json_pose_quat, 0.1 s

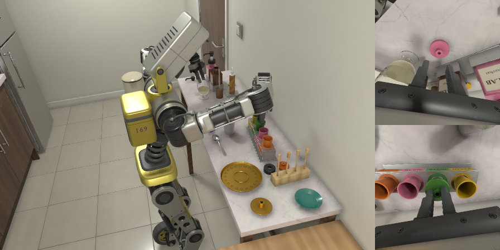R 485 -32 117, 1 0 -100, 1 100 0, 16. L 392 560 74, 20 -23 -95, 75 66 0, 36. Base. Camera -114 -1050 923, 19 79 -58, 96 -29 -8
{"right": {"position": [0.485, -0.032, 0.117], "rotation": [0.003, 0.004, 1.000, 0.002], "gripper": 0.016}, "left": {"position": [0.392, 0.560, 0.074], "rotation": [0.143, 0.408, 0.899, -0.065], "gripper": 0.036}, "base": [0.000, 0.000, 0.000]}

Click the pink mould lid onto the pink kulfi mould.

{"right": {"position": [0.485, -0.032, 0.103], "rotation": [0.001, 0.003, 1.000, 0.002], "gripper": 0.000}, "left": {"rotation": [0.142, 0.408, 0.899, -0.066]}}
